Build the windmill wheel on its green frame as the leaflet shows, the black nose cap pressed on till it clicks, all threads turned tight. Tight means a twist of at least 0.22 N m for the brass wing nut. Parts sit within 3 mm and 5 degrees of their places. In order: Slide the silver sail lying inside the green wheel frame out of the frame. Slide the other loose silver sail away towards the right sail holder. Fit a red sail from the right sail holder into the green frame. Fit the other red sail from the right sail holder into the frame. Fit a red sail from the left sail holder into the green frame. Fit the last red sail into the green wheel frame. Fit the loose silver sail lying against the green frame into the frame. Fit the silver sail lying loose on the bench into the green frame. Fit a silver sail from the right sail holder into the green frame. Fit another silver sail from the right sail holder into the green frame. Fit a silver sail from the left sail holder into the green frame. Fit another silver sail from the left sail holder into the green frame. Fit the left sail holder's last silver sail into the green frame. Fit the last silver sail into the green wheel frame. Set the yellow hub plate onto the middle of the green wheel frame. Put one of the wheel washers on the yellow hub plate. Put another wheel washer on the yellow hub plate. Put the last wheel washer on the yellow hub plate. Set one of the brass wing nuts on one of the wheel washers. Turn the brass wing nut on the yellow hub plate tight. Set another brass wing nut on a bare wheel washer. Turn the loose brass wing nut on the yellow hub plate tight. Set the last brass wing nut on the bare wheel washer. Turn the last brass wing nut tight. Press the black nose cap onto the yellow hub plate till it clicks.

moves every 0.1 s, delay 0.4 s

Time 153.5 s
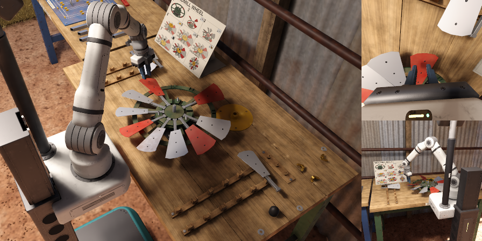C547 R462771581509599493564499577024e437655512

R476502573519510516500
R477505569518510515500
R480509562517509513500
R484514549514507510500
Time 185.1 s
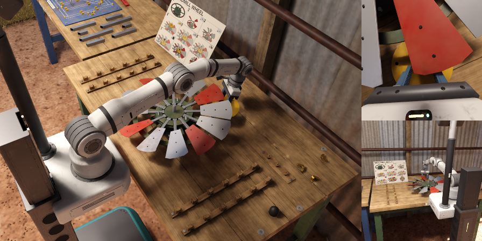C547 R555796556469595495479499598052e500715507

R500500500500500500460
R500500500500500500460
R500500500500500500460
R500499500500500500460
R500499500500500500460
hold
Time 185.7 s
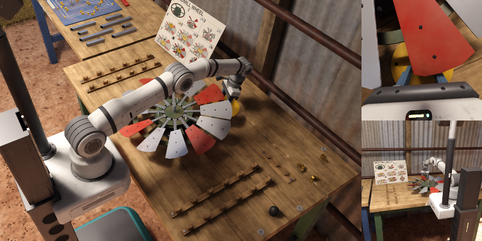C547 R555796556469595495479499598052e500714507

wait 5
R500498500
hold
hold
R500497499
R501497499500502500500
R505496498500506500500
R509496496500512500500
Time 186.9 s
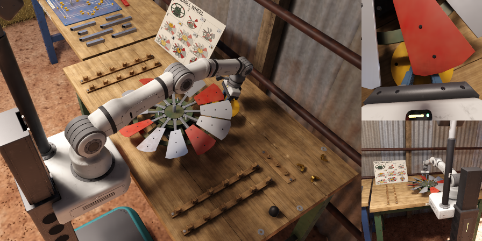C547 R555797556469595495479499598036e500715507

R516496494500520500500
R520495493500526500500
R524496492500531500500
R526497491500533500500
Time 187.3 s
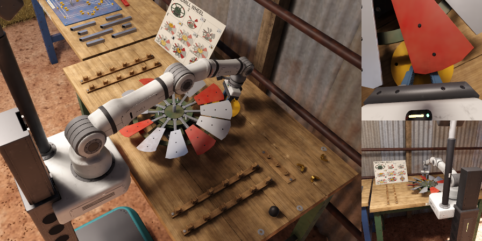C547 R556796556469595496484499599036e500715507

R527499491500534500500
R527498492501534500500
R526498491500534500500
R526498491500534500500
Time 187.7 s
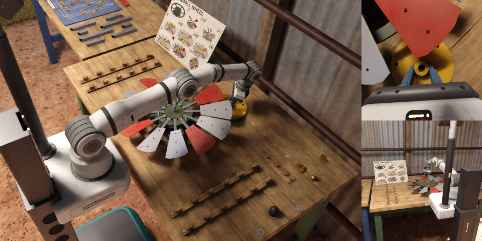C547 R564795553470595507521499598036e504717502

R526498491500533500500
R524497492500531500500
R520494493500526500500
R515489495500520499500
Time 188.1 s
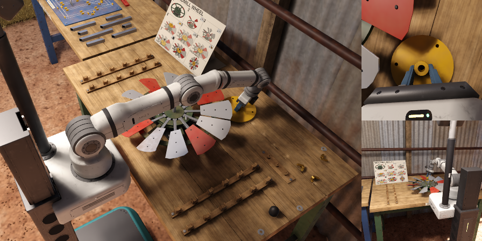C547 R575795549476595520564500577036e508719496

R509481497500512499500
R505471498500506500500
R501462499500502500500
R499456499
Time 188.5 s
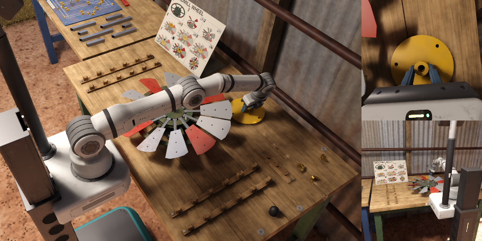C547 R584794546485595528589500546036e510718492

R492455498
R485458497
R472465494501499500500
R458472491500498500500
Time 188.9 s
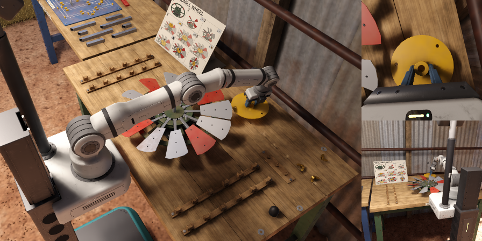C547 R586783546488595529592499538036e509712491

R444481488500498501500
R435487487500497501500
R430492485500497501500
R429493484
